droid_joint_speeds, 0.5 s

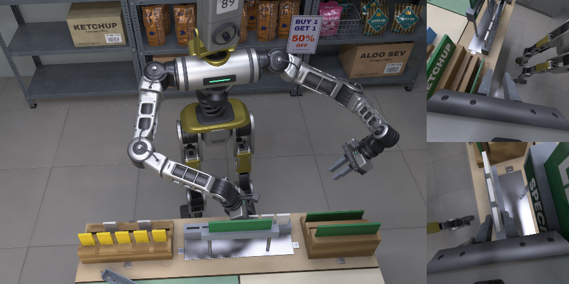R joints 71 18 -88 77 -92 56 -29, 498 40 95, 6 50 -87, 99 -12 0, 24. L joints 47 61 -30 80 -73 99 -76, 452 334 229, -1 -64 -77, -100 2 0, 24. Torso joints 477. Base. Camera 1230 -187 1322, -67 9 -74, 16 99 -2

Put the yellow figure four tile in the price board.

[0.18, 0.21, 0.11, 0.24, 0.12, 0.20, 0.05, 0.78, 0.00, 0.00, 0.00, 0.00, 0.00, 0.00, 0.00, 0.78, 0.000, 0.000, 0.000, 0.000]
